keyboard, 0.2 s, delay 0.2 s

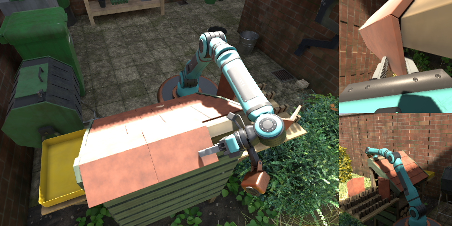R 122 607 348, -85 52 -4, 40 69 60, 42. Base. Camera 1630, 0 75 66, 100 0 0

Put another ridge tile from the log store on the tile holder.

> d9 r7 w4 k2 q3 j3 x12
